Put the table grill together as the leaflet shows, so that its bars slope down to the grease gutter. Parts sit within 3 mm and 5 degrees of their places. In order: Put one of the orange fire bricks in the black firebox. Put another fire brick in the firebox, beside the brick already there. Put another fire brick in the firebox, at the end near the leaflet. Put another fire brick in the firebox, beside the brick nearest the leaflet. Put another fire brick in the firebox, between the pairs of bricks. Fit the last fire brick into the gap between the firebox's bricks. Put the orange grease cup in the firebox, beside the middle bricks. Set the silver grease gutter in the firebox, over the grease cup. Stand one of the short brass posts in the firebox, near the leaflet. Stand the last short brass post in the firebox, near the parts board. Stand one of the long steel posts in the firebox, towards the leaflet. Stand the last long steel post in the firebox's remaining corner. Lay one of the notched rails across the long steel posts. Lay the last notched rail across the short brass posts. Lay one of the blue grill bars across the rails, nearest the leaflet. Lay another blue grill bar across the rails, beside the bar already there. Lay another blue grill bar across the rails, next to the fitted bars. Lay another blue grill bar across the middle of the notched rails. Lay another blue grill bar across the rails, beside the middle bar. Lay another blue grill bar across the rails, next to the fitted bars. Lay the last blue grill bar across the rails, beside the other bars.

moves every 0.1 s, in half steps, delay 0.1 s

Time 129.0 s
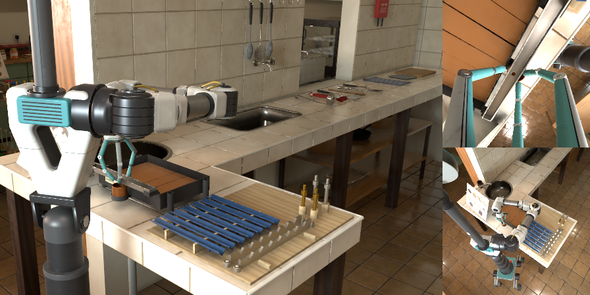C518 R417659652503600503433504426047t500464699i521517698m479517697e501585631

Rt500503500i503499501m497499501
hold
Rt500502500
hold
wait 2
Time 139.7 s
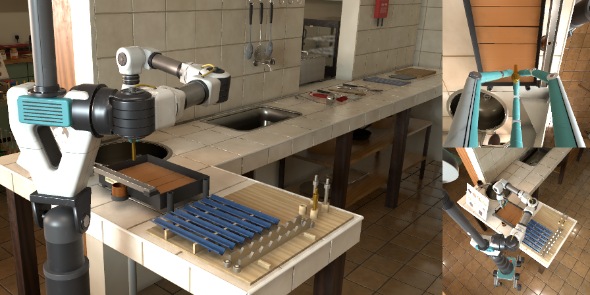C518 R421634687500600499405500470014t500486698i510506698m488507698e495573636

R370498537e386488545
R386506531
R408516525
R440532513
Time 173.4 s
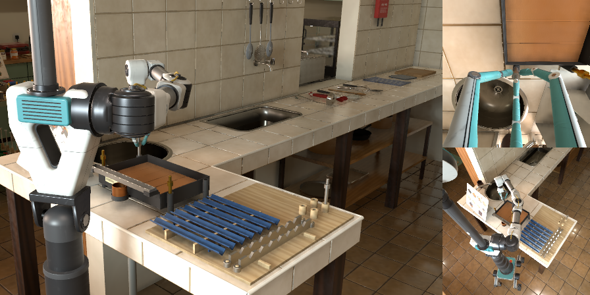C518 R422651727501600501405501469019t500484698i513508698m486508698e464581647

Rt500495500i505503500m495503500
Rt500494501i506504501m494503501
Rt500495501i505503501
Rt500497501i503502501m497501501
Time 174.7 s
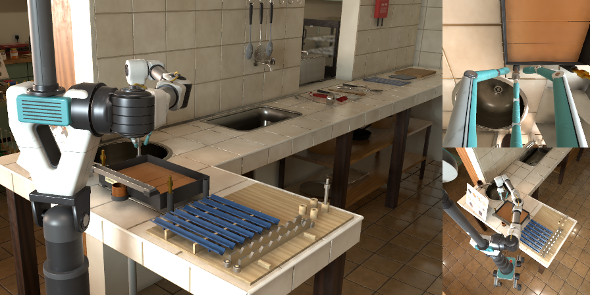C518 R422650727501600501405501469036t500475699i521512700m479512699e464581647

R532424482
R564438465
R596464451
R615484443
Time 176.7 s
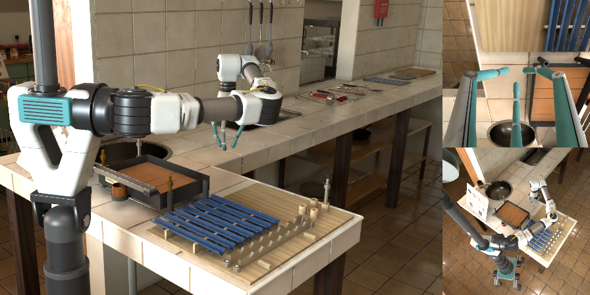C518 R510638685500600501405500469036t500475699i521512700m479512699e531580598

R619496441
R619496441
R619498441
R617498441
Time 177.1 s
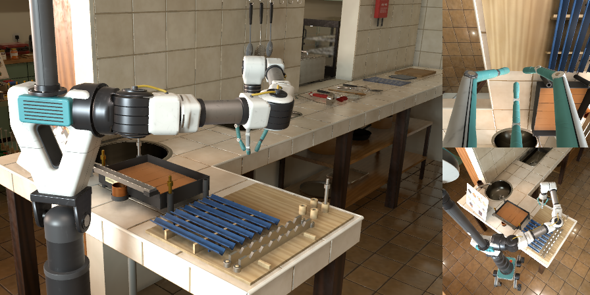C518 R532638674500600501405500469036t500475699i521512700m479512699e537579586

R617498443
R617496443
R617496441
R617496441
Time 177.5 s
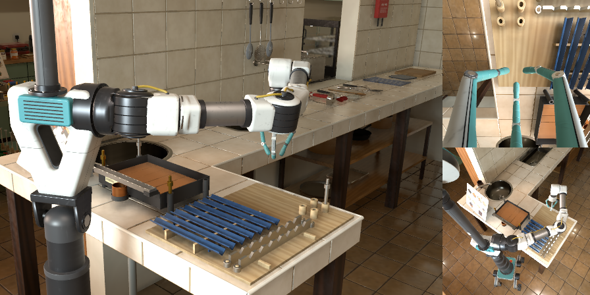C518 R553638665500600501405500469036t500475699i521512700m479512699e540578576

R617496441
R619496441
R617498441
R613500443
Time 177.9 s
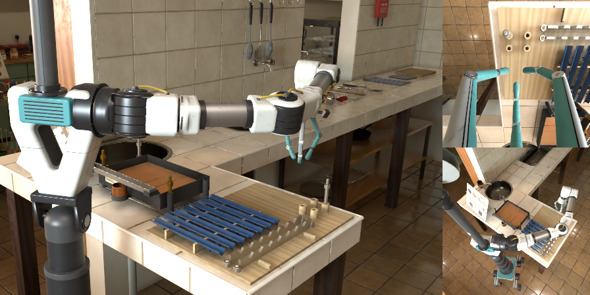C518 R574638655499600501405500469036t500475699i521512700m479512699e541578571

R592512451
R568526463498500498500
R538540478
R514546490
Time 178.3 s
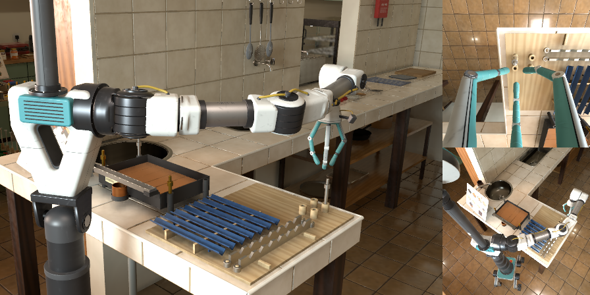C518 R591640646499600500405499469036t500475699i521512700m479512699e541577571

R500534496
R496516498
hold
hold
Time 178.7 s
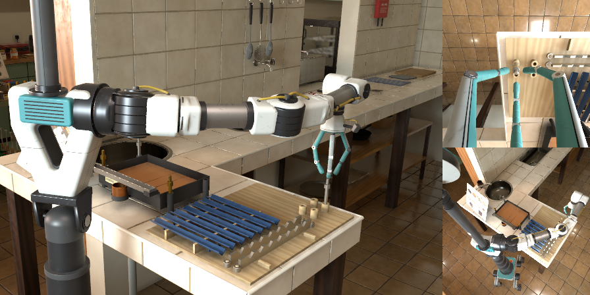C518 R594647645500600500405500469036t500475699i521512700m479512699e541579571

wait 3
R494496498
hold
hold
R496496498
hold
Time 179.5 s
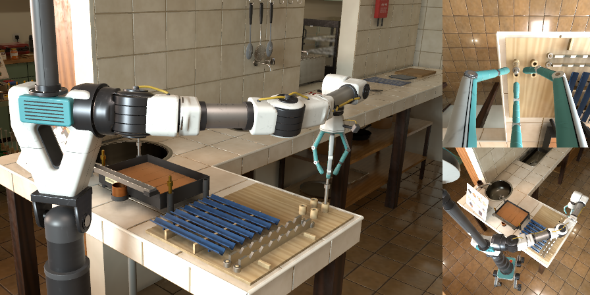C518 R593647645500600500405500469036t500475699i521512700m479512699e541579571

hold
R496512498
R496528498
R496540498
R496540500
R494538498
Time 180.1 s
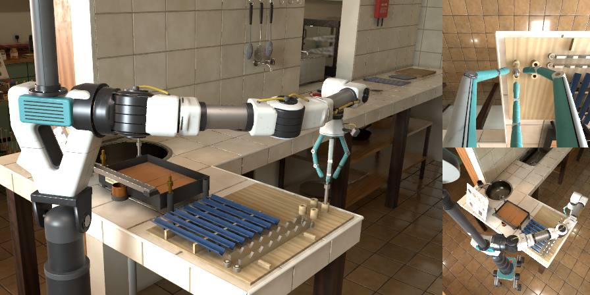C518 R594651645500600500405500469036t500475699i521512700m479512699e541581571

R494534498
R496524498
hold
R496500498
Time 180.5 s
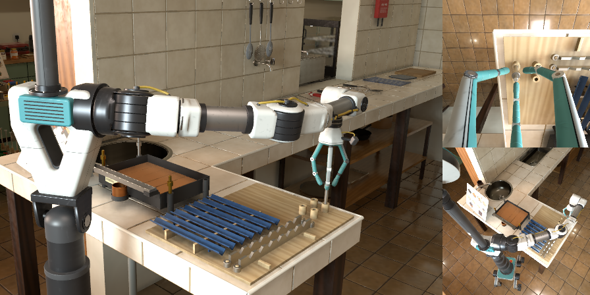C518 R593658645500600500405500469036t500475699i521512700m479512699e541583571

Rt500502500i497499500m502499500
Rt500508500i492496500m507496500
Rt500512500i490494500m510494500
Rt500505499i494496498m506496498
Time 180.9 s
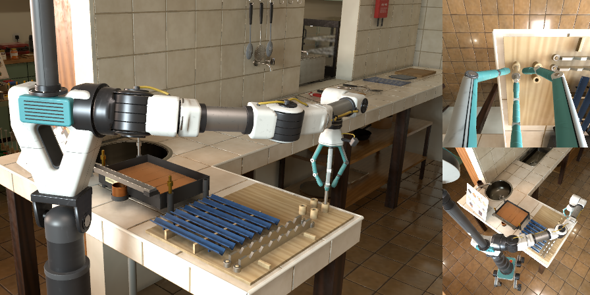C518 R593658645500600500405500469033t500477699i519511700m480512699e541583571

Rt500501500i499499500m501499500
Rt500506498i493496497m507496498
Rt500514496i484491495m516491495
Rt500520493i475486489m524486489
Ri476486489
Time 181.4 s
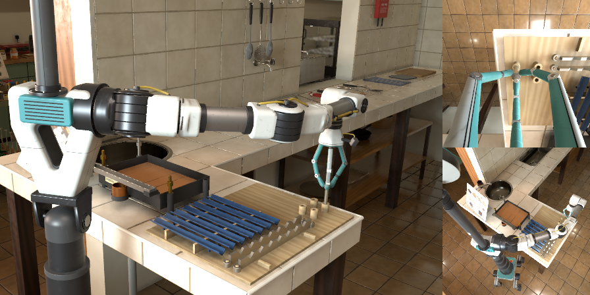C518 R593658645500600500405500469015t500486699i512507699m488507699e541583571

hold
hold
Rt500512496i485490494m516490493
hold
Rm516489493
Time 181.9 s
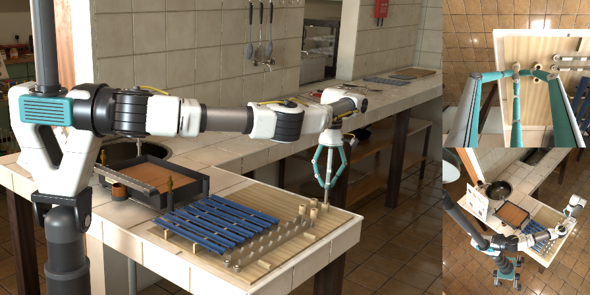C518 R593658645500600500405500469014t500486699i511507699m488507699e541583571

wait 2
R496464498
R494430498e500474508
R486396500
R470384502
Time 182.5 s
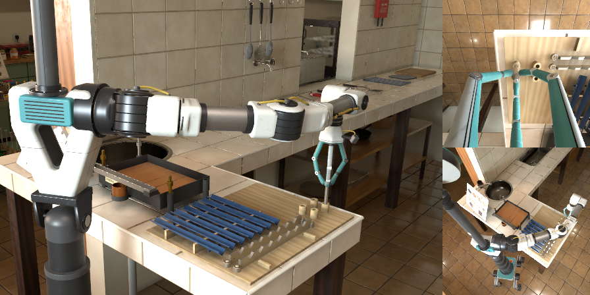C518 R593654645500600500405500469015t500486699i511507699m488507699e541581571

R440396507t500514495i482490492m518488492
R412420513t500516494i479488491m521486491
R388452519t500518493i477487489m523485489
R376474521
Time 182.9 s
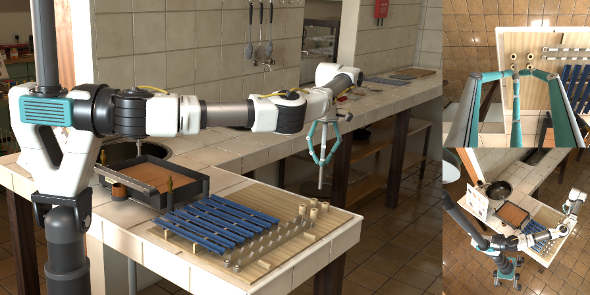C518 R588638646500600500405500469014t500486699i511507699m488507699e542576568

R372490521
R370496521500500502500i478486490
R370498521
R370498521
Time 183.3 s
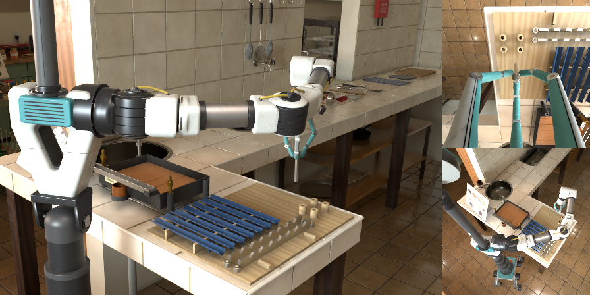C518 R564634651501600500405501469014t500486698i510507699m488507699e542576565

R370496521
R370496523e498498522
R370496523e494500530
R372496523e494502534
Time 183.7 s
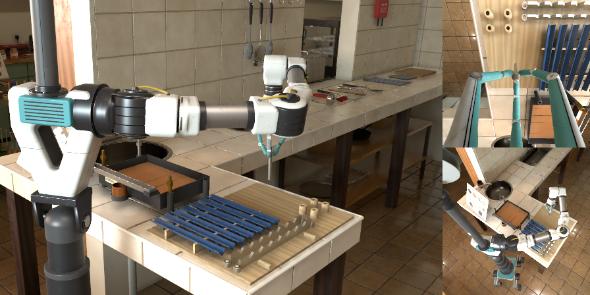C518 R542634655501600500405501469014t500486698i511507699m488507699e542577567

R372496521
R370498521
R370496521
R372496521
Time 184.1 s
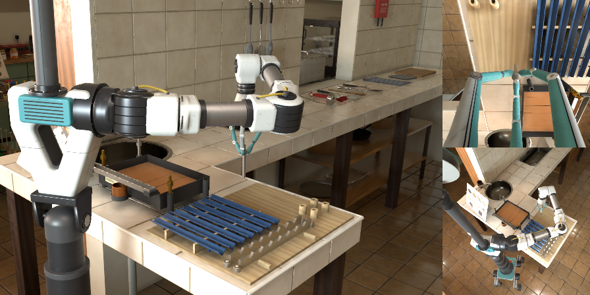C518 R520634659501600500405501469014t500486698i511507699m488507699e540578575

R374496521
R382500521
R406510515
R436518509
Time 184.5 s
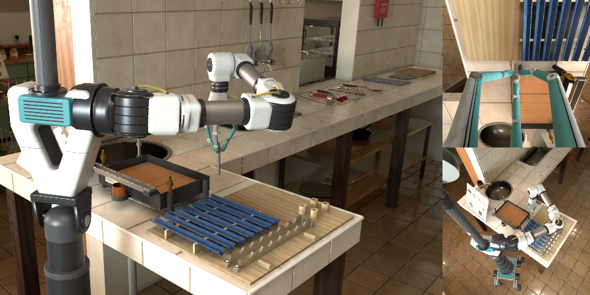C518 R499634664500600500405500469014t500486698i511507699m488507699e537579586

R466516502
Rt500517494m523484489
hold
hold
